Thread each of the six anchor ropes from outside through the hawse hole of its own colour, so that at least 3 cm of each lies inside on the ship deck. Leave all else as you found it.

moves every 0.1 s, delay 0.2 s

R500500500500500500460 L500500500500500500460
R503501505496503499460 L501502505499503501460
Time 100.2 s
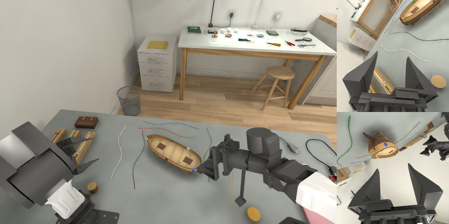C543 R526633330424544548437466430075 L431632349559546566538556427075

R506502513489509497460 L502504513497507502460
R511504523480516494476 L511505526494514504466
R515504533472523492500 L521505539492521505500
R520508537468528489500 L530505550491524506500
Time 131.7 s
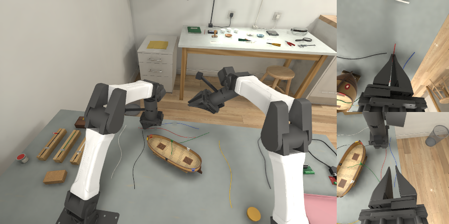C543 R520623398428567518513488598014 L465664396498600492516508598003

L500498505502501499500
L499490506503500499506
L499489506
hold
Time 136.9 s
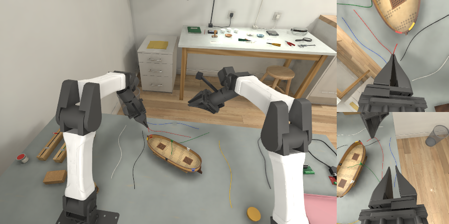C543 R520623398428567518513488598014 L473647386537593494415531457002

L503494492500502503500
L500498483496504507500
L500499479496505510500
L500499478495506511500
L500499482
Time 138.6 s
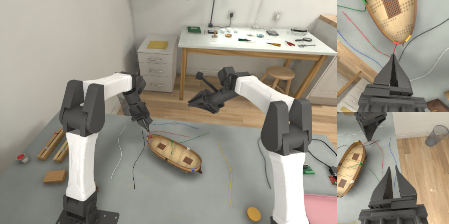C543 R520623398428567518513488598014 L474649381524597489413516453002

L503497502500495501500
hold
L503497502
hold
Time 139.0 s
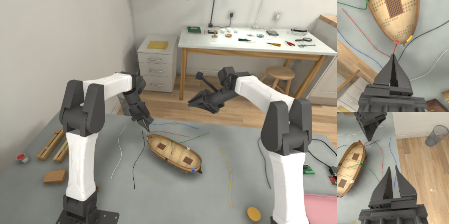C543 R520623398428567518513488598014 L474649381523597489415515450002

hold
L505497500501503498500
L507496498502506496500
L508496497502508496500
L509495496502510495500
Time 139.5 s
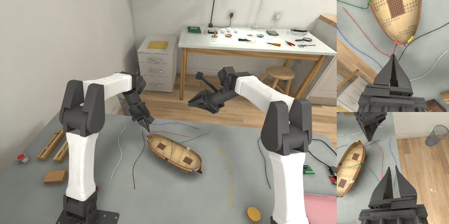C543 R520623398428567518513488598014 L474649381523597489415515450002

L509495496502510495500
L509496496502510495500
L508496496503510495500
L507496496503510495500
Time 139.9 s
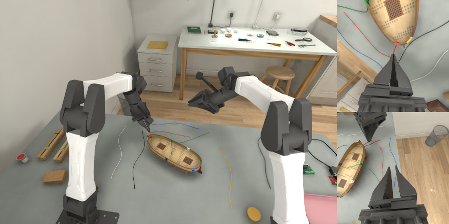C543 R520623398428567518513488598014 L475649380525596488412518456002

hold
L506496497
hold
hold
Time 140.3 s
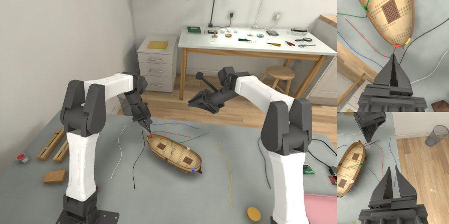C543 R520623398428567518513488598014 L476649380526596488410520461002

L501499494500501506500
L497501489498499513500
L497502485497499516500
L497501484496499514500
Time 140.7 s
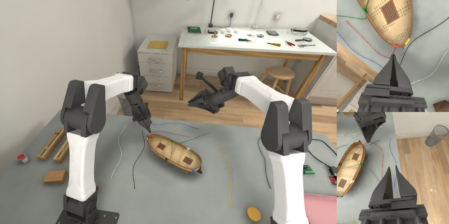C543 R520623398428567518513488598014 L476649379524596488409518462002

L496497486496502507500
L495494489496505500500
L495494492496505497500
hold
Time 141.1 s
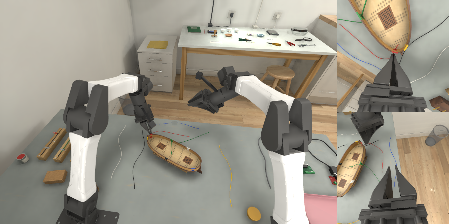C543 R520623398428567518513488598014 L476649376516598485408510463002

hold
L498495496
hold
hold
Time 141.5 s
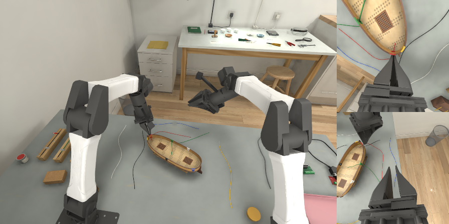C543 R520623398428567518513488598014 L476649375517597483406511466002

L498495498498501498506
hold
hold
hold
L499496499499500499500
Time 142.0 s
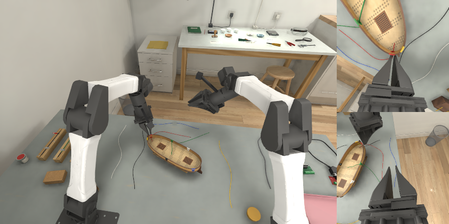C543 R520623398428567518513488598014 L475649375517597483406511467006

L498497502499500500500
L497496505498500501500
L497491506
L497486506
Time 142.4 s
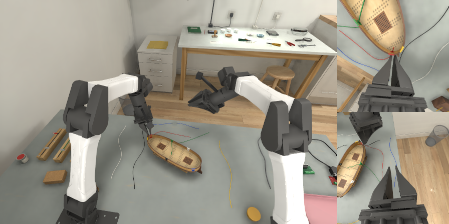C543 R520623398428567518513488598014 L475648375517597483406511467006

L495486502
L493487498496500502500
L493492496
hold
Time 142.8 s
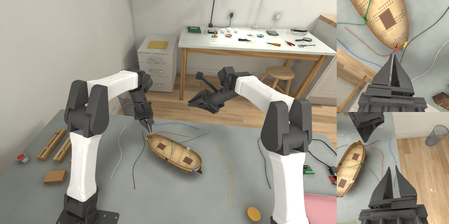C543 R520623398428567518513488598014 L476643378518597485406512467006

hold
hold
L500498501504499504508
L505496502510498507500
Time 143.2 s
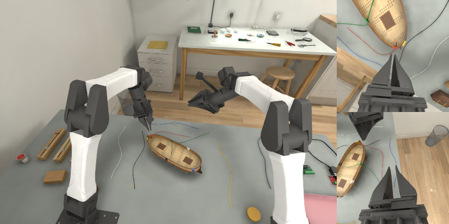C543 R520623398428567518513488598014 L475642377517597483406511467006

L506496500516497512500
L507495496520496516500
L506493494523496518500
L504492496525495520500
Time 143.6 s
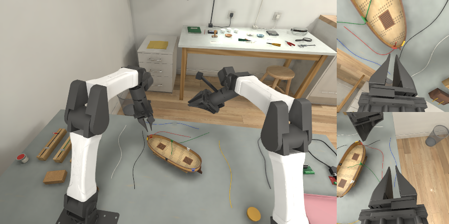C543 R520623398428567518513488598014 L477643375510599489406506467014

L500495499526494521500
L498497500526493522500
L498499501526493522500
L498498502526493521500
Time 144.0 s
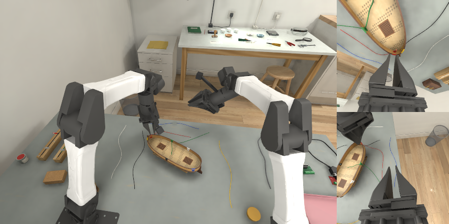C543 R520623398428567518513488598014 L478642370492599507406495467014

L498497504524494517500
L497495505521494513500
L496493507517495508500
hold
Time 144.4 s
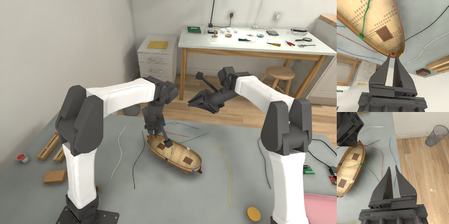C543 R520623398428567518513488598014 L479644368475594522408484464014

hold
hold
L494493508506500501500
L488494510505502502500
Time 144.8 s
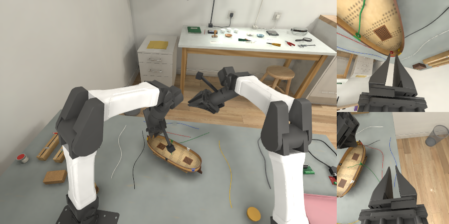C543 R520623398428567518513488598014 L478644369469590529410482460014

L486497510
L487502509504503502500
L489513509502502503500
L492523508500502504500
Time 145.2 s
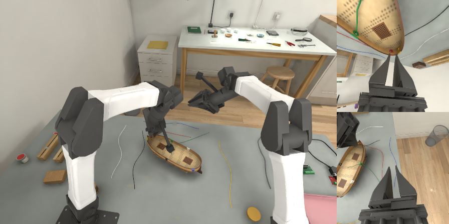C543 R520623398428567518513488598014 L475644370467590530410480461014

L495524508499501503500
L497521507
L500515505500499502500
L503510502500497502500
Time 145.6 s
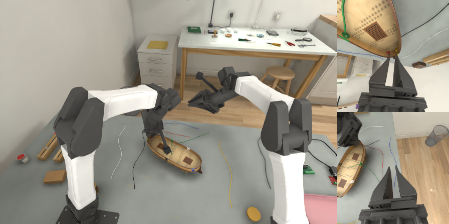C543 R520623398428567518513488598014 L474647370466589530410478462014

L503507500500496502497
L503507500500497502496
hold
L501506501500498502497
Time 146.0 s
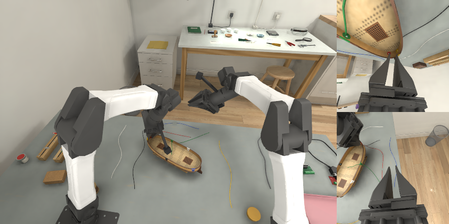C543 R520623398428567518513488598014 L475647370466589530410479461010

hold
L502505501500499502497
hold
hold
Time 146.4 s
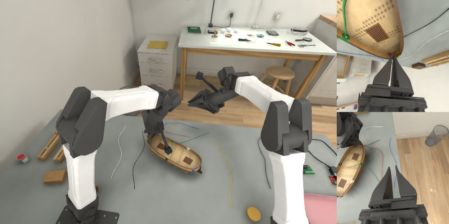C543 R520623398428567518513488598014 L475648370465589529411478460000

hold
L503502501
L506501499
L512500496
L519499493
L524499490
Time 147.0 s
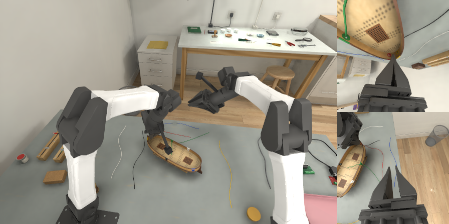C543 R520623398428567518513488598014 L475648370465589529411478460000

L526500489500499503500
L525502489
L522504490500498503500
L517506491
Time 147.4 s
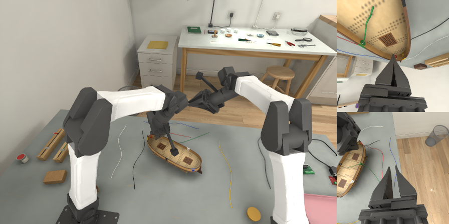C543 R520623398428567518513488598014 L483647368466589531410480461000

L513506493500498503514
L508504495
hold
hold
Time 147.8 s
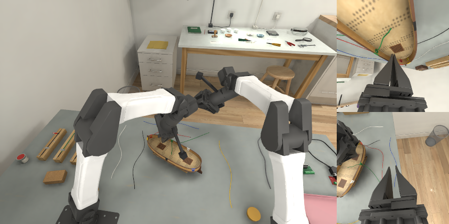C543 R520623398428567518513488598014 L489648365466589531410479461014

hold
L500501500500499503500
hold
L501498501
L500494500
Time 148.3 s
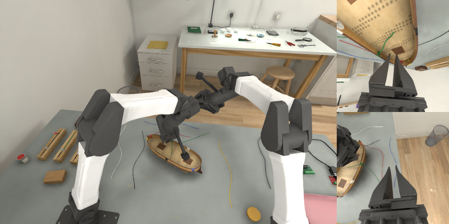C543 R520623398428567518513488598014 L489648365466589530411479459014

L500486499
L499480498
L499478497
L498481496
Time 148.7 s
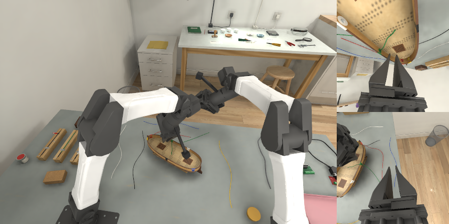C543 R520623398428567518513488598014 L490645366466589531411480459014

L497487495
L496493495
hold
hold
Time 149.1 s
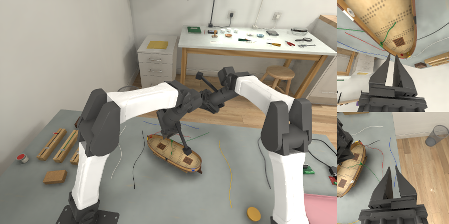C543 R520623398428567518513488598014 L490641365465589530411479459014

L492497504504502501497
L486497509507503500496
L476500511510505501500
L470502512513506502500
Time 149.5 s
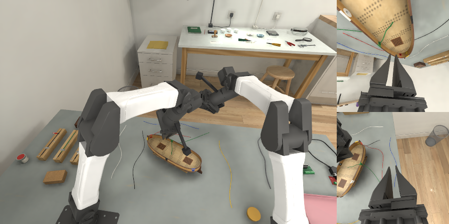C543 R520623398428567518513488598014 L488642365464588531411478460010

L469502515516505502500
L471504516516504502500
L479507517514504501500
L486509518511503500504
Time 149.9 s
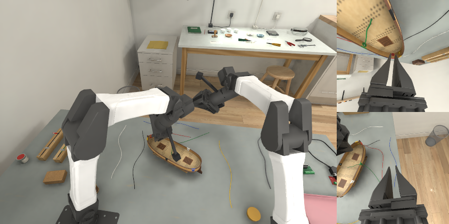C543 R520623398428567518513488598014 L479645365462585538410477462010

L492513519508502501500
L496517518504502502497
L496515514
hold
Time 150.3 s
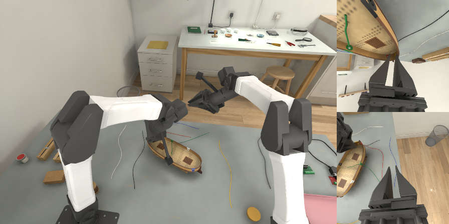C543 R520623398428567518513488598014 L475649367462582543410478462011

hold
hold
L497509504
hold
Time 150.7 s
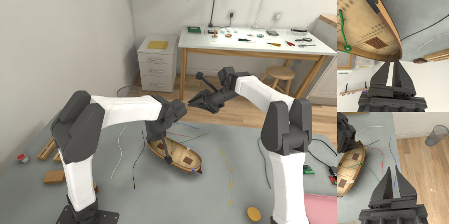C543 R520623398428567518513488598014 L475650369462581544410478463011

hold
L500504506505492498500
L503500507509486495500
L504500507510484494500
hold
L501499505
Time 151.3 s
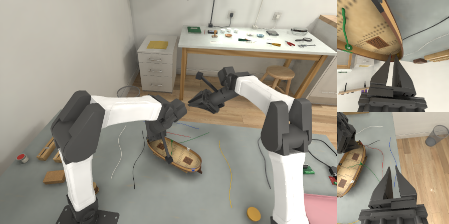C543 R520623398428567518513488598014 L476650369462581545412483456011

hold
L499500504502496499500
L501500503502493496500
L502500503502490493500
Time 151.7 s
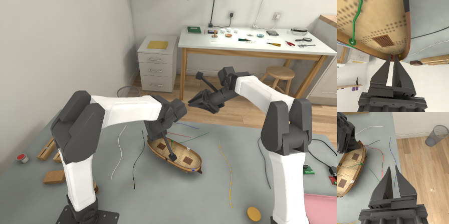C543 R520623398428567518513488598014 L477650370462581545414487450011

L502500504502487491500
L501500505502487491500
L501500505502489492500
hold
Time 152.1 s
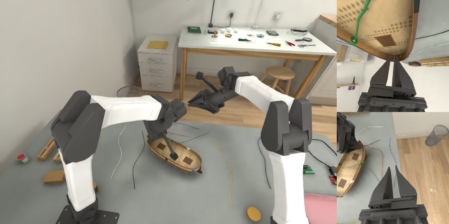C543 R520623398428567518513488598014 L477650371462581544418491443011

hold
hold
L501498502
L500499502
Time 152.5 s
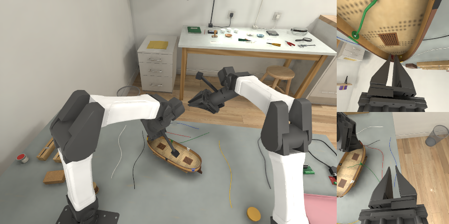C543 R520623398428567518513488598014 L476650371462582543420494440011

L500499502500498497497
hold
L501498501500498497497
L501498501
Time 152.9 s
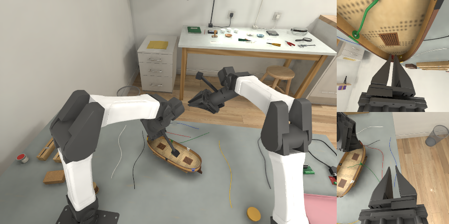C543 R520623398428567518513488598014 L476650371462582542421494439006

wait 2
L503497500501499501500
L505496497501499504500
L511494494
L516493491500500505500
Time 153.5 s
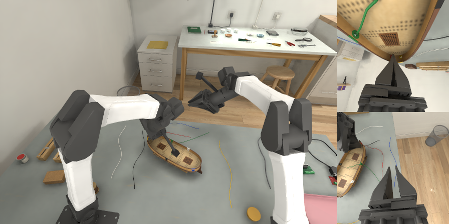C543 R520623398428567518513488598014 L477650371462582542421495439000

L520494487
L521497485
L521500484
L520502485500498504500
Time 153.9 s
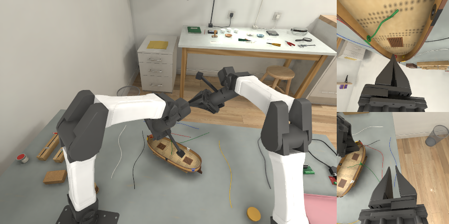C543 R520623398428567518513488598014 L483648369462581544420494440000

L516504487
L511502490501498503514
L506492494502498501500
L503483498504498499500
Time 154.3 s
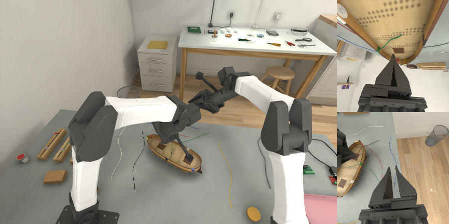C543 R520623398428567518513488598014 L489648365461581543420494440012

L502481500504499498500
L501482501
L501481501
L501477501
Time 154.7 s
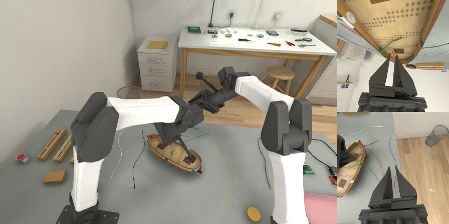C543 R520623398428567518513488598014 L490647364461581544421494439014

L500470501
L499465501
L498463499
L497465498
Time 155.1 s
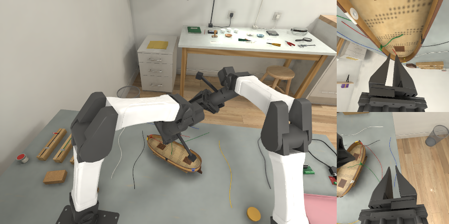C543 R520623398428567518513488598014 L490644364461581544421495439014

hold
hold
hold
L498485498
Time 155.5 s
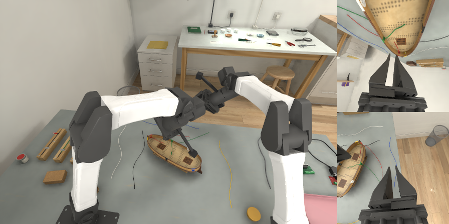C543 R520623398428567518513488598014 L490639364462581544421495439014

hold
R501499499501499500500 L498486499502500499506
R503492494510495499500 L493491497498504497500
R506485488520490498500 L485497493493509495500
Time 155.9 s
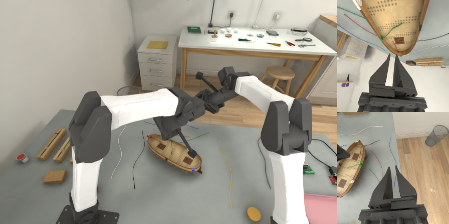C543 R520623398428567518513488598014 L490639364461581544421494439016

R511487478529482495500 L468500485486516494500
R517488470537475493500 L454504477480523493500
R523489467543469491500 L447507474478529491500
R528496463545465490500 L448510471477534490500
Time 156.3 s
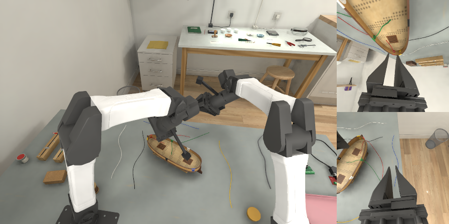C543 R522625393428568517501476597014 L481640360464586538416489446020

R529504455542462489500 L449515469476536488500
R529510448538459489500 L450520468475538487500
R528511445536456490500 L450526468475537486500
R528510443534454491500 L451530468476535484500
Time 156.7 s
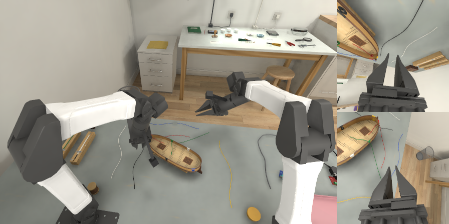C543 R530628380430569518466445576014 L459645350478596520405484474020

R529511442532453493500 L456534471477531482500
R529512441530452495500 L463535475479527481500
R528512442528452497500 L475529483485522482500
R526511446525454499500 L486522490491518485500
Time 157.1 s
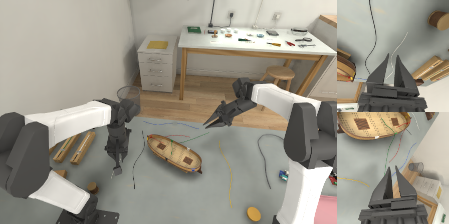C543 R538633367431572509436434539014 L443654340492600497400491496020

R522506454520462501500
R516501464516470502500 L501510500498510492500
R511496475511480503500
hold
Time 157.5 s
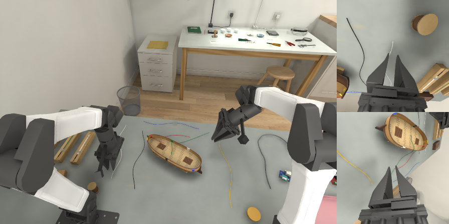C543 R543638356431573497427432505014 L440657338500600492400500508020

hold
hold
L503509500500504499500
L504513500500508499500
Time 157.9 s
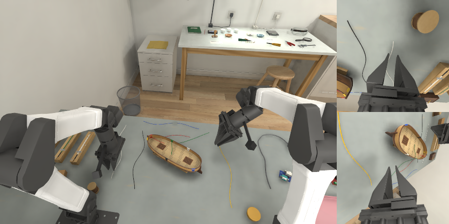C543 R544638354431573495428431497014 L440657338501600492401502510020

L505517500500510499500
L505520499500510499500
L504519500501508499500
L503518501
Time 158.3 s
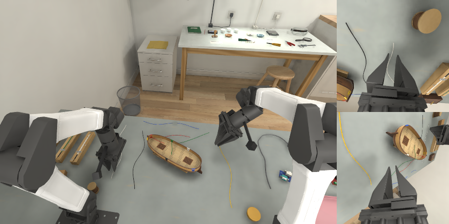C543 R544638354431572495428431496014 L441660337500600491401502517020

L502515502
L502513502
hold
hold
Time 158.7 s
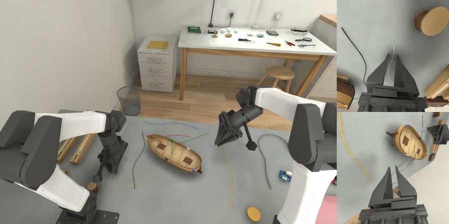C543 R544638354431572495428431496014 L441663337500600491402502518020

L499496502501502499500
L497484502501500500500
L496481502499500500500
L497483504498500500500
L498496506
L498510504500501500500
L498517501500501500500
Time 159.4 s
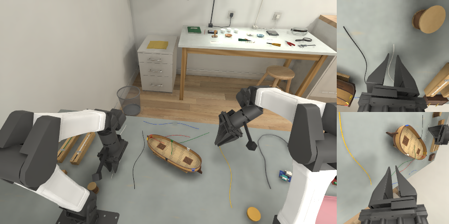C543 R544638354431572495428431496014 L441660339500600491402502518020

L498519501
L498518500
L498515502
hold
